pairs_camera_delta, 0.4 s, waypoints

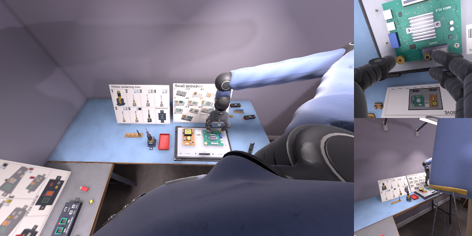R 274 70 817, 14 62 77, -94 -15 29, 56, tips 0 -39 177, 15 39 178, -15 38 178. Base. Head -22 54. Camera 1573, 0 -58 -81

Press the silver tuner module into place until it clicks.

position x=+0 y=+5 z=+8 rotation rx=+0.0 ry=-0.1 rz=+0.0 grip=-1 thumb thumb_x=+0 thumb_y=+0 thumb_z=+0 index index_x=+0 index_y=+1 index_z=+0 middle middle_x=+0 middle_y=-1 middle_z=+0 | base forward=+0 left=+0 turn_left=+0.0
